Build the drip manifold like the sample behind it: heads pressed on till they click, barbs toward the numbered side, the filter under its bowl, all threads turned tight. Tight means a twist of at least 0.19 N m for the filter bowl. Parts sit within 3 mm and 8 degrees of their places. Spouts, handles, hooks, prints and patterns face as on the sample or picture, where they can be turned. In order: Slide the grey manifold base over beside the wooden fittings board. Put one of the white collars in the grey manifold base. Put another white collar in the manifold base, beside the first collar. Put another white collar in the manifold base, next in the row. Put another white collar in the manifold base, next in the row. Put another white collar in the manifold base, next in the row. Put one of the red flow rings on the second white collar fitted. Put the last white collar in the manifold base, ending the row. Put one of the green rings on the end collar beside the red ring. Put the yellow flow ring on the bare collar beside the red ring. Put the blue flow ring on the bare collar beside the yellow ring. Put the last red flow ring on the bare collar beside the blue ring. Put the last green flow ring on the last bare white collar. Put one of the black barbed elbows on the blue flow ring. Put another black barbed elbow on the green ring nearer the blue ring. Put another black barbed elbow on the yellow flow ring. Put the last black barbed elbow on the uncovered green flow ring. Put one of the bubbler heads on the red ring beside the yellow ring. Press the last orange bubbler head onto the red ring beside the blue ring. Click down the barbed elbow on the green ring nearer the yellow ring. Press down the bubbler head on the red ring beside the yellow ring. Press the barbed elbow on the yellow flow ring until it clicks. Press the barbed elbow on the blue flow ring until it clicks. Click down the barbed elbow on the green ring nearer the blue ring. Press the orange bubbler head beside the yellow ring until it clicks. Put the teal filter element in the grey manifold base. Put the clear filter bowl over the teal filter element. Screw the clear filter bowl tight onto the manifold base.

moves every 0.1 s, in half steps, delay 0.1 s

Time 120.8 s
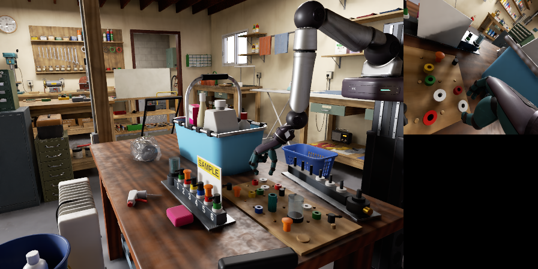C513 R558596499500600500403500525037t515521625i524573625m507573625r490540566l478540559e593456495

R502508501
R503516499
R503526499501500503500
R503530499
R503528499
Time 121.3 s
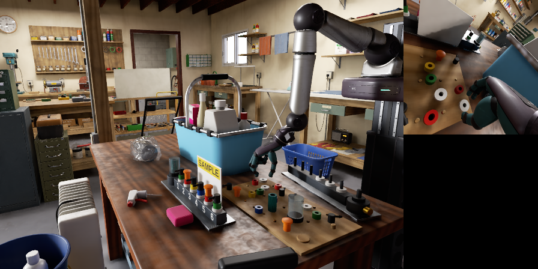C513 R558598499500600500403500525037t515521625i524573625m507573625r490540566l478540559e592459495

R503524499
hold
R502506501
hold
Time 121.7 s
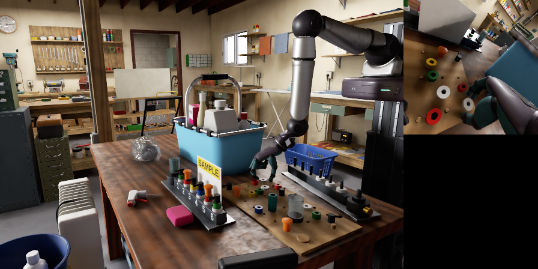C513 R558602499499600500403499525037t515521625i524573625m507573625r490540566l478540559e591463495

hold
R499504502t500505500i500496500m500495500
R496502502
Rt500506500i500496500m500495500
R495502504t500507500i500496501m500495500
